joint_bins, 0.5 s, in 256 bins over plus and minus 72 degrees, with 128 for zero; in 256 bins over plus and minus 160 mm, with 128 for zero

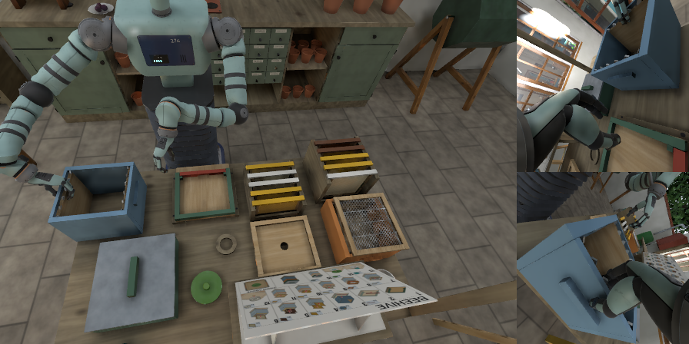R joints 37 56 -17 67 125 -93 -71, 541 -391 156, 30 0 -96, -1 100 0, 16, tips 13 25 104, 19 53 105, 4 54 105. L joints 50 12 -45 106 51 -113 64, 471 -36 200, 12 15 -98, -83 55 -1, 40, tips 13 -13 104, 17 -65 106, 3 -65 106. Torso joints 248. Base. Camera 1065 144 985, -55 16 -82, 16 98 8

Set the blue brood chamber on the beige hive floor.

128 128 128 128 128 128 128 3 128 128 128 128 128 128 128 128 128 167 127 117 103 148 153 99 124 128 128 128 128 128 128 128 128 128 128 128 128 128
